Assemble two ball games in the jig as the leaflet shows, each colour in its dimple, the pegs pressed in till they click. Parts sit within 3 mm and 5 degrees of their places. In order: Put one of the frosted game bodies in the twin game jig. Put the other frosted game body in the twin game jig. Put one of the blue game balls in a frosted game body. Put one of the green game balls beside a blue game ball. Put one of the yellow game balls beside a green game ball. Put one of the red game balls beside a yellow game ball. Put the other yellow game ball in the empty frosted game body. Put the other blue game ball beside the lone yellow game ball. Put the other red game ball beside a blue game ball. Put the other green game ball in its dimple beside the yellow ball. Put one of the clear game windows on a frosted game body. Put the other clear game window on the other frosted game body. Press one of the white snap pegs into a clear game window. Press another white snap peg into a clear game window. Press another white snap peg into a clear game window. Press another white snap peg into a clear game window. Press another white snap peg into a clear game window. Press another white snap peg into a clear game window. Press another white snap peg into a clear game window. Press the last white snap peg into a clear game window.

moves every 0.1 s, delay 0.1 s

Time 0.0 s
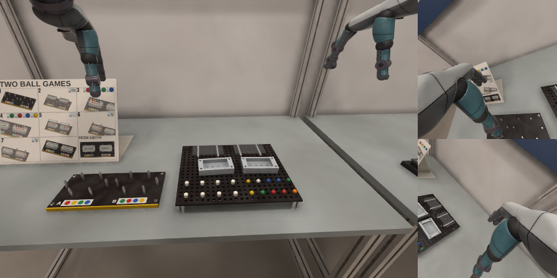C531 R596525386500600501461499592119t521486652i530630654m506630655e663531284 L431530371500600500539500408119t522514652i530370654m506370654e370521267 E477531

hold
L504502500t500497501i500503501m500504500
L509505500t500493501i500507501m500507500
L518509501t500490501i500510501m500510500
L527513501t500490500i500510500m500511500
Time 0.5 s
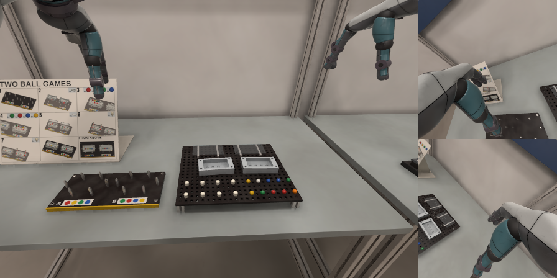C531 R596525386500600501461499592119t521486652i530630654m506630655e663531284 L435532371500600500539500408108t522506653i530378655m506377654e371522269 E477531

L537518501500501500500t500490500i500509500m500511500
L543522501500503500500t500490500i500510500m500511500e516505517
L546525501500505500500t500489500i500510500m500510500
L547524500500506500500t500489500i500510500m500510500
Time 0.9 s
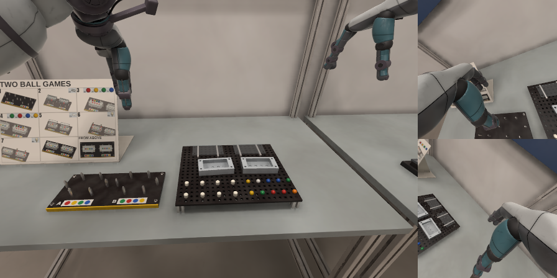C531 R596525386500600501461499592119t521486652i530630654m506630655e663531284 L449540371500600500536500407085t522495653i530390655m506389654e375525274 E477531

L547524500500505500500t500497500i500501500m500501500
L547524501500505500500t500488500i500506500m500504500e521508519
L547525502500505499500t500499500i500502500e521508518
L547524501500505499500t500498500i500504500m500505500
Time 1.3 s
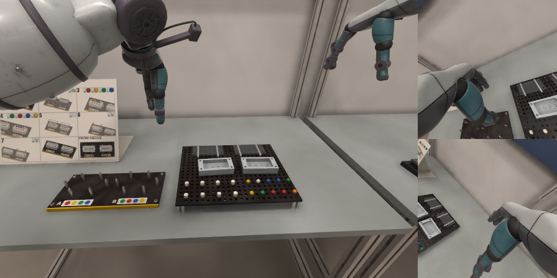C531 R596525386500600501461499592119t521486652i530630654m506630655e663531284 L469550372499600500529500404067t522484653i530397655m506396654e384528282 E477531

L546523500500505500500t500495500i500504500
L546524500500506500500t501484498i500510499m500505499
L547524501500506499500t500499500i500501500m500501500e527511518
L547525501500505499500t499506500i500497500m500499500e526509516
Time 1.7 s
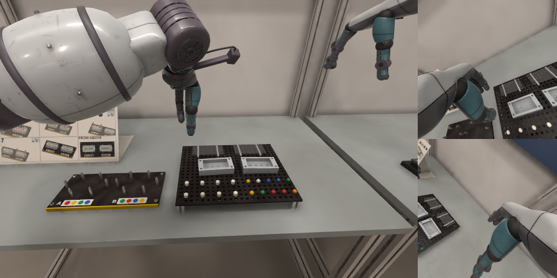C531 R596525386500600501461499592119t521486652i530630654m506630655e663531284 L489560372500600500521500402052t522475653i530405654m506401654e394533290 E477531

L541526501500505500500
L533528500501505500500
L521527500501505500500
L509523500500505499500
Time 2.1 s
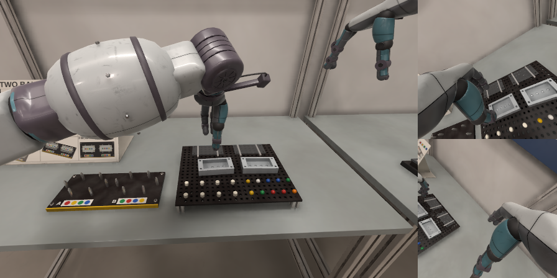C531 R596525386500600501461499592119t521486652i530630654m506630655e662531284 L504571372499600500514500401064t521484653i530400655m506399654e404537296 E477531

L503516500500504499500
L500509500
L500503500
hold
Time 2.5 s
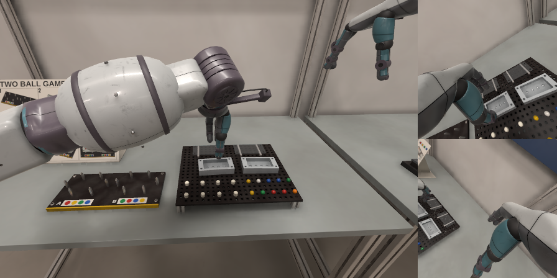C531 R596525386500600501461499592119t521486652i530630654m506630655e663531284 L506577372500600500510500400064t521484653i530400655m506399654e405542296 E477531

hold
hold
hold
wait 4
R509500503 L501503500
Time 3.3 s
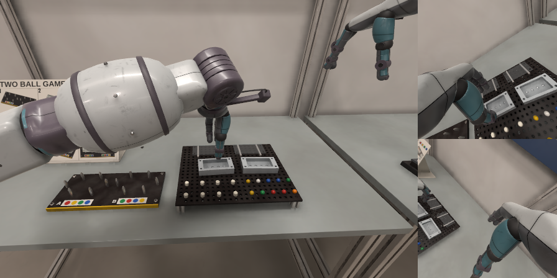C531 R596525386500600501461499592119t521486652i530630654m506630655e663531284 L506577372500600500510500400064t521484653i530400655m506399654e405543296 E477531

R519500506 L501507501
R529500509 L502514501e498505499
R534501510 L501518501
R531501509 L500520500
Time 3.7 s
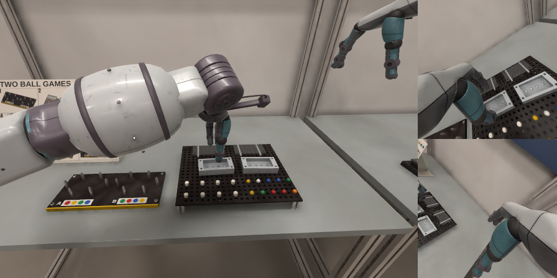C531 R605525389499600501461499592119t521486652i530630654m506630655e663533284 L506581372500600500510500400064t521484653i530400655m506399654e405544296 E477531

R524500507 L500520500
R513499504 L500519500
L499518499
L499515500
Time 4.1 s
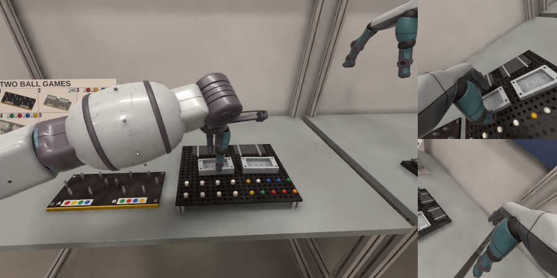C531 R613525391499600501461499592119t521486652i530630654m506630655e663536284 L506589372500600500510500400064t521484653i530400655m506399654e404549296 E477531

L500513500e499505499
L500510500e498502499
L500507500
hold
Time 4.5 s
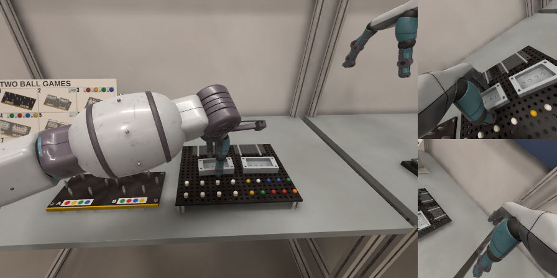C531 R613525391500600501461499592119t521486652i530630654m506630655e663536284 L506594372500600500510500401064t521484653i530400655m506399654e404551295 E477531

R500500500 L500501500
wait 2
Lt500496500i500503500m500503500
Lt500494500i500505500m500505500
Li500505500
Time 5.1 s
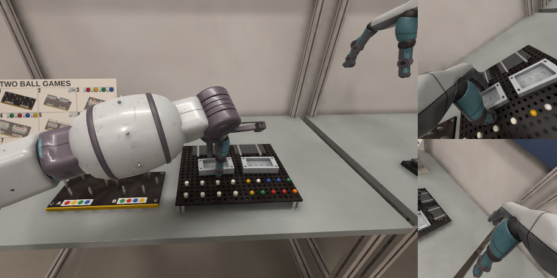C531 R613525391500600501461499592119t521486652i530630654m506630655e663536284 L506594372500600500510500401059t521481653i530402655m506402654e404551295 E477531

Lt500496500i500505500m500505500
Li500503500m500501500
Lt501485498i500509499m500504499
Lt502475495i500515497m500507498
Lt502472494i500517496m500508498
L500498500t502471494i500519496m500510498
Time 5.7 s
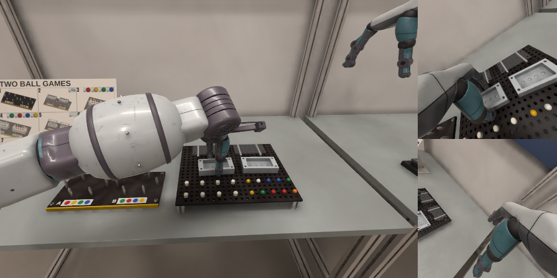C531 R613525391500600501461499592119t521486652i530630654m506630655e663536284 L506595372500600500510500401053t521478653i530405655m506404654e404551295 E477531

L500494500t502472494
L500487500
L500481500m500510498
L494479499
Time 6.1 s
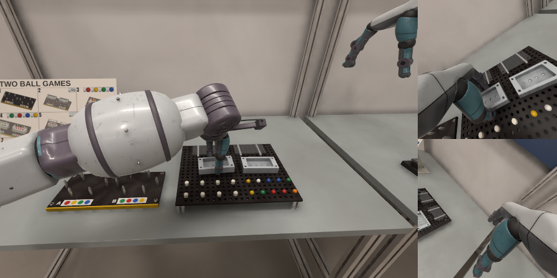C531 R613525391500600501461499592119t521486652i530630654m506630655e663536284 L506592372500600500510500401052t521478653i530406654m506405654e404550295 E477531

L484481497
L469486495e474492486
L457493493e464496479
L449498493e459500474
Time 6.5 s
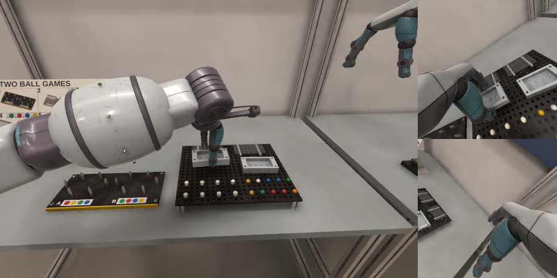C531 R613525391500600501461499592119t521486652i530630654m506630655e663536284 L500585371500600500510500400052t521478653i530406654m506405654e399547293 E477531

L448500492500501500500e459503471
L448500492e460502469
L448500492e462502468
L448500492499501500500e464502467
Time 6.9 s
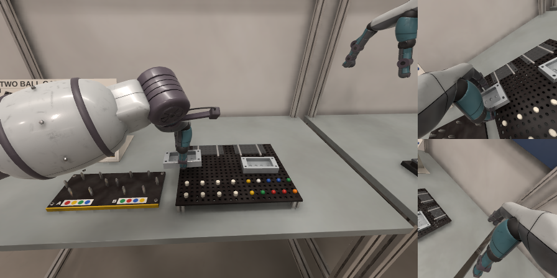C531 R613525391499600501461499592119t521486652i530630654m506630655e663536284 L478584368500600501509501400052t521478653i530406654m506405654e382547281 E477531

L448499492e466501466
L448499492e468501465
L448500492500501500500e470501464
L448500492e472501464
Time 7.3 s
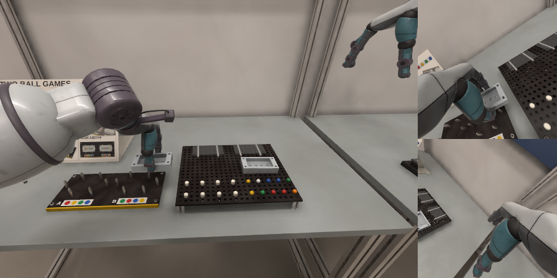C531 R613525391499600501461499592119t521486652i530630654m506630655e663536284 L457584365500600501508501400052t521478653i530406654m506405654e368548267 E477531

L447500492e474501464
L448500492499501500500e476501464
L448499492e478500464
L448500492e480500465
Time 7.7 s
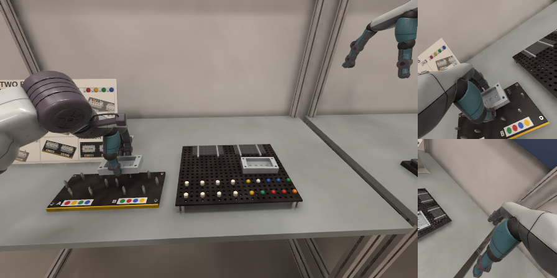C531 R613525391500600501461499592119t521486652i530630654m506630655e663536284 L435585362500600501506501400052t521478653i530406654m506405654e357549252 E477531

L449500492500500500500e482500466
L456503493500501500500e486501471
L467507495e491503479
L481512497e495506487
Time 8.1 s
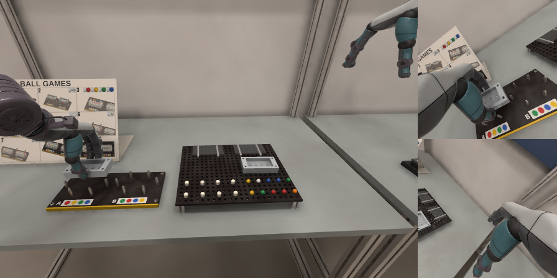C531 R613525391500600501461499592119t521486652i530630654m506630655e663536284 L414585358500600500505500400052t521478653i530406654m506405654e349549238 E477531

L492515499e498506494
L498512500
L500507500
L501503500
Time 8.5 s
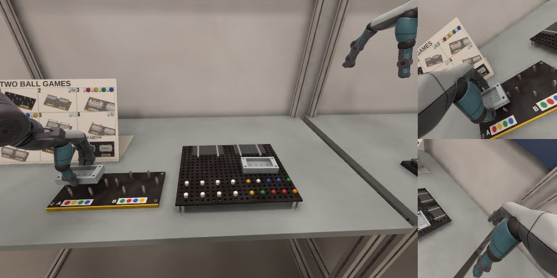C531 R613525391500600501461499592119t521486652i530630654m506630655e663536284 L409590358500600500505500400052t521478653i530406654m506405654e348551234 E477531

hold
hold
hold
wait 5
L500502502500500501500
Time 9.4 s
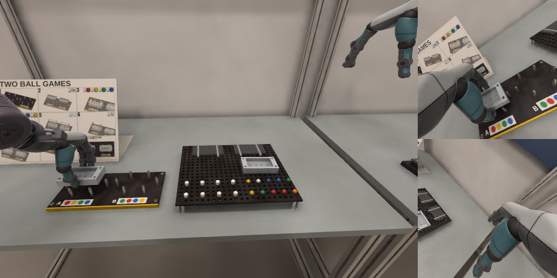C531 R613525391500600501461499592119t521486652i530630654m506630655e663536284 L409591358500600500505500400052t521478653i530406654m506405654e348552234 E477531

L500504503499500502500
L500506503
L500506502
L500507500
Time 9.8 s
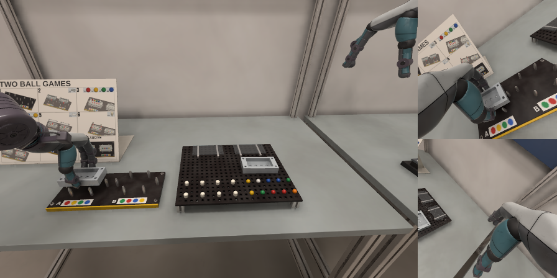C531 R613525391500600501461499592119t521486652i530630654m506630655e663536284 L409593359498600499505499400052t521478653i530406654m506405654e349552236 E477531

L500507499
L500508499
L500509500
L500510500
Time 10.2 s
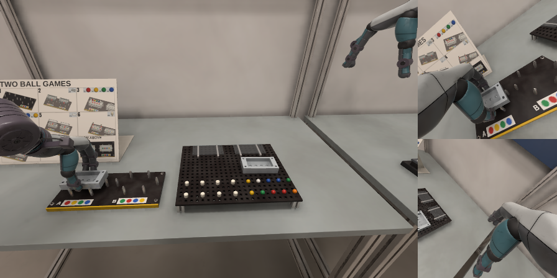C531 R613525391500600501461499592119t521486652i530630654m506630655e663536284 L409596359498600499505500400052t521478653i530406654m506405654e349554235 E477531

L499509500
L499507500
L500505500
hold
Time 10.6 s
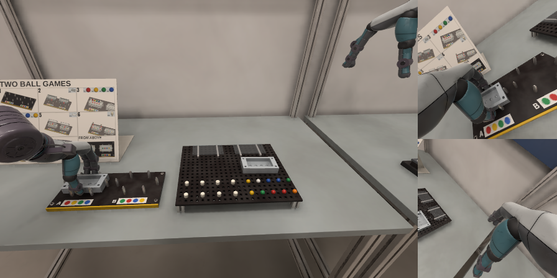C531 R613525391500600501461499592119t521486652i530630654m506630655e663536284 L409600359498600499505500400052t521478653i530406654m506405654e349555235 E477531

hold
hold
Lt502485498i499510499m500505499
Lt500501500i500501500m500501500
L500499500i500499500m500499500
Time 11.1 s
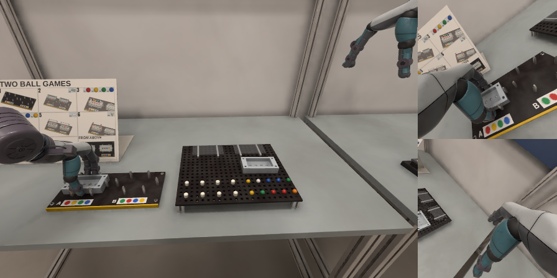C531 R613525391500600501461499592119t521486652i530630654m506630655e663536284 L409600359498600500505500400055t521480653i530405655m506404655e349556235 E477531

hold
Lt500499500i500499500m500499500
Lt500501500i500499500m500499500
Lt500505500i500495500m500495500
Lt500506500
L500497500t500504500i500497500m500497500
L500492500t500501500m500501500e499493500
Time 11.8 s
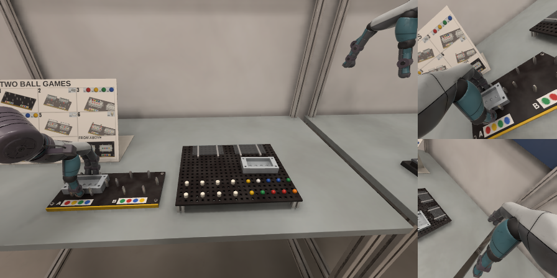C531 R613525391500600501461499592119t521486652i530630654m506630655e663536284 L409600359498600500505500400064t521484653i530400655m506399655e349556235 E477531

L500486500i500501500m500501500
L500482500
L503477500
L508473501
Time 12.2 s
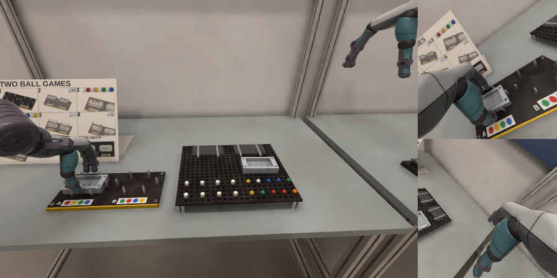C531 R613525391500600501461499592119t521486652i530630654m506630655e663536284 L409595359498600500505500400065t521485653i530400655m506400655e349553235 E477531

L520474503
L537482505e511490525
L550492506e515493531
L555497507500501500500e518497534
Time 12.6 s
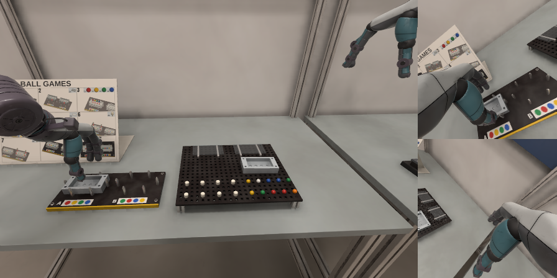C531 R613525391500600501461499592119t521486652i530630654m506630655e663536284 L420585360499600499505500400065t521485653i530400655m506400655e353548245 E477531

L555497507e520499535
L554498506e522499535
L554498506e524498535
L555499506e526498535
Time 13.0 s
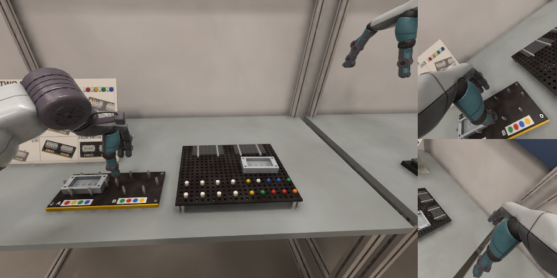C531 R613525391500600500461499592119t521486652i530630654m506630655e663535284 L440584362499600500504500400065t521485653i530400655m506400655e359548256 E477531

L555499507500501499500e528499535
L554498507e529498534
L554498507e532498534
L554498506e534498533
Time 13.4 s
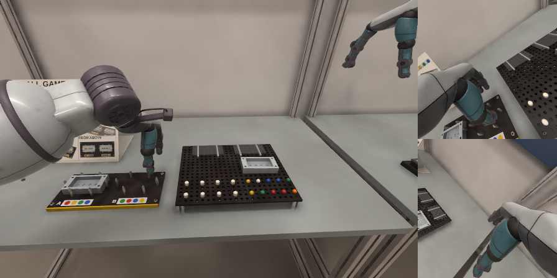C531 R613525391500600500461500592119t521486652i530630654m506630655e663536284 L463583365499600499504499400065t521485653i530400655m506400655e371547270 E477531

L554498506e536497532
L554499506501501500500e538497531
L554499507e540497530
L555498506e541497528
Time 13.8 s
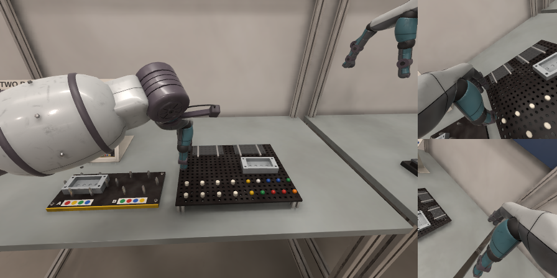C531 R613525391500600501461499592119t521486652i530630654m506630655e663536284 L485583368499600500503500400065t521485653i530400655m506400655e386546284 E477531

L554497506e542497526
L554498506e542497524
L554499506501501499500e545497523
L555498507e544496520
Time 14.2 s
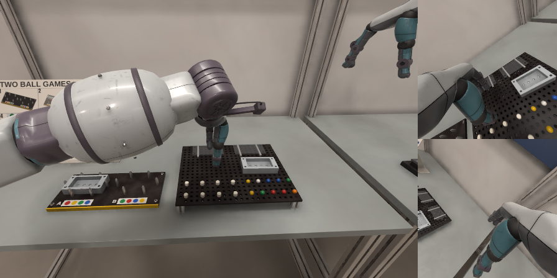C531 R613525391500600500461500592119t521486652i530630654m506630655e663536284 L508582370499600500503500400065t521485653i530400655m506400655e404544296 E477531

L554498507e545494518
L553499506e546478516
L547502505500501500500e538465511
L535505504e529472507
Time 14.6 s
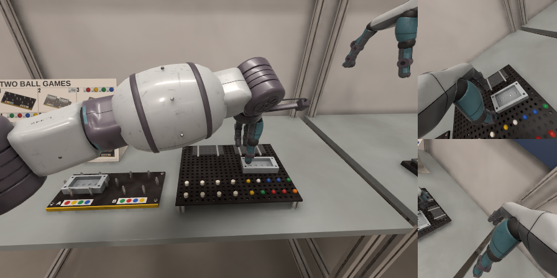C531 R613525391500600500461500592119t521486652i530630654m506630655e663535284 L531582373500600500502500400065t521485653i530400655m506400655e423540303 E477531

L521511502e518490504
L508514501501500499500
L501512501
L499509500
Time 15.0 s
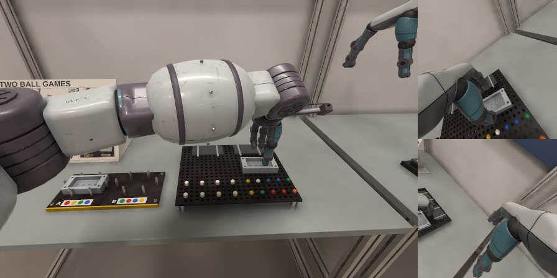C531 R613525391500600501461499592119t521486652i530630654m506630655e663536284 L541585374499600500501500400065t521485653i530400655m506400655e432533306 E477531

L499504500
hold
hold
hold
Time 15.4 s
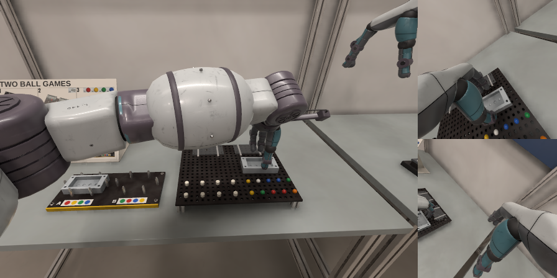C531 R613525391500600501461499592119t521486652i530630654m506630655e663536284 L541588374500600500501500400065t521485653i530400655m506400655e432535306 E477531

L500503500
L500506499500500499500
L500510499
L500511500
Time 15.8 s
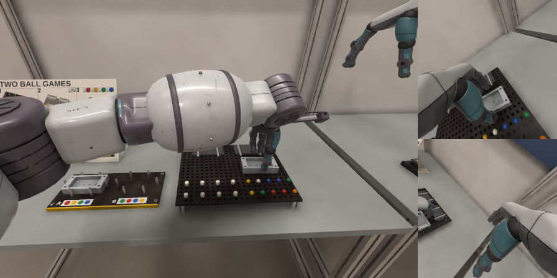C531 R613525391500600501461499592119t521486652i530630654m506630655e663536284 L541589374501600500501500400065t521485653i530400655m506400655e432536306 E477531

L500511500
L500510500
L500507500
L500505500
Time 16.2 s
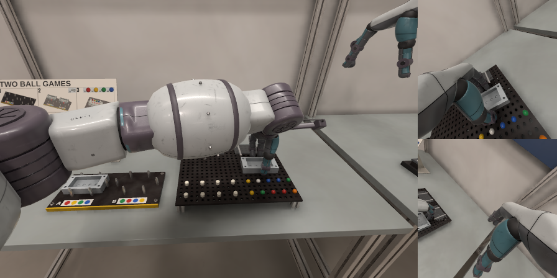C531 R613525391500600501461499592119t521486652i530630654m506630655e663536284 L541594374501600500501500400065t521485653i530400655m506400655e431539306 E477531

hold
hold
hold
Lt500496500i500503500m500504500
Lt500495500i500505500m500505500
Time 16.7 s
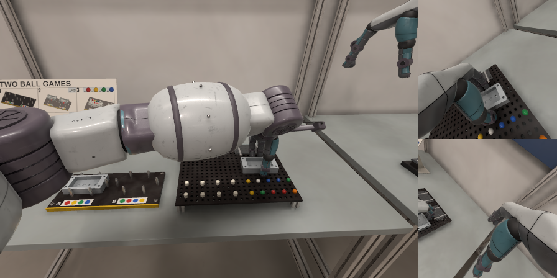C531 R613525391500600501461499592119t521486652i530630654m506630655e663536284 L541594374501600500501500400065t521485653i530400655m506400655e431540306 E477531

Lt500495500i500505500m500505500
Lt500496500i500505500m500505500
Lt500501500i500501500m500501500
Lt501491499i500506499m500503499
Lt502479497i500512498m500506498
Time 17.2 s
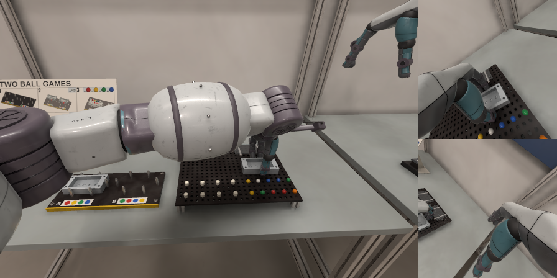C531 R613525391500600501461499592119t521486652i530630654m506630655e663536284 L541594374501600500501500400056t521482653i530405655m506405655e431540306 E477531

Lt502471494i500517497m500509498
L500498500
L500494500t502471494i499519497m500511498e500493500
L500488500t502472494i499520496
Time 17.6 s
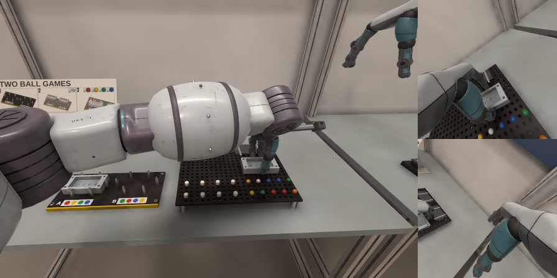C531 R613525391500600501461499592119t521486652i530630654m506630655e663536284 L541594374501600500501500400052t521478653i530406654m506405654e431540306 E477531

L500481500
L493479499
L481480498
L466486496e469491491
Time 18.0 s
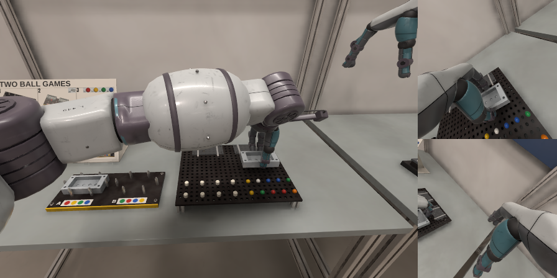C531 R613525391500600501461499592119t521486652i530630654m506630655e663536284 L539587373501600501501501400052t521479653i529406655m505406655e430536305 E477531

L453493493e456495486
L445497492e450499482
L442500491e449502479
L443500492e451501477
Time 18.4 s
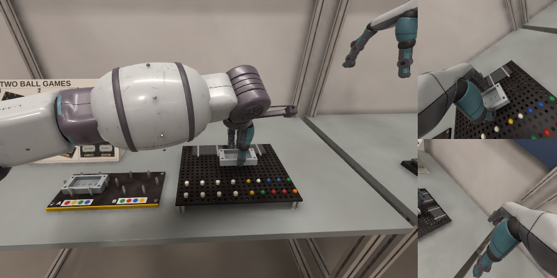C531 R613525391499600501461499592119t521486652i530630654m506630655e663536284 L519584371501600501501501400052t521479653i529406654m505406655e414534300 E477531

L443500491499499500500e453501475
L443500491e453501472
L443499492e456502471
L443500492499499501500e457501469
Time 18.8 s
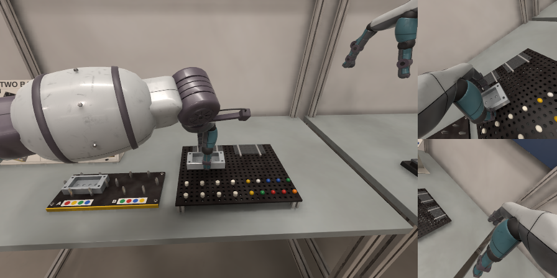C531 R613525391499600501461499592119t521486652i530630654m506630655e663536284 L495584367501600501502501400052t521479653i529406654m505406655e393535289 E477531

L443500492e460500468
L443500492e460502465
L443499491500499500500e463502464
L443499491e465503463
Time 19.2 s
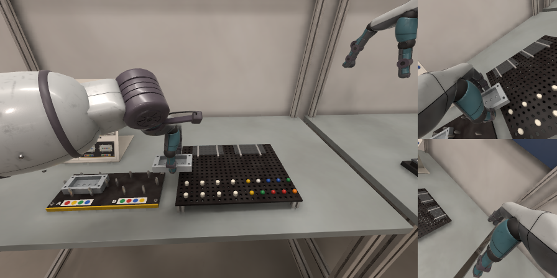C531 R613525391499600501461499592119t521486652i530630654m506630655e663536284 L471584364501600501503501400052t521479653i529406654m505406655e376535276 E477531

L445500492e468503463
L452504493e475503468
L464509495499499500500t501472494i500519496
L478513496
